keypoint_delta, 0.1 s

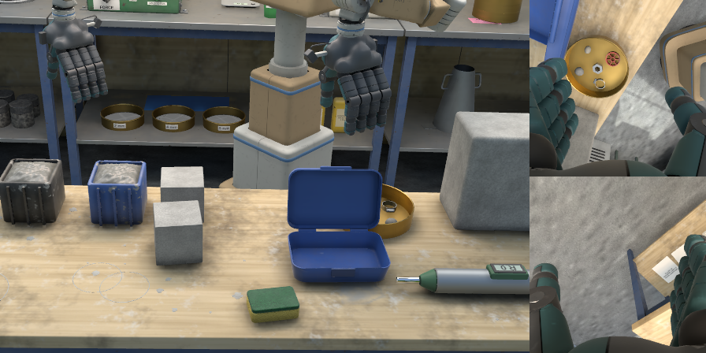R -511 732 1817, 0 100 0, 73 0 -68, 156, tips 0 -96 181, 43 93 184, 14 93 184, -14 93 184, -43 93 184. L 217 631 1466, 5 100 0, -50 3 86, 125, tips 0 79 181, 43 -73 184, 14 -73 184, -14 -73 184, -43 -73 184. Camera 1699, 2 49 87, 100 -5 0

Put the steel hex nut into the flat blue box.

R500500500499500500499500500 L519489500531501490480499507t500490500i500511500m500511500r500511500l500511500
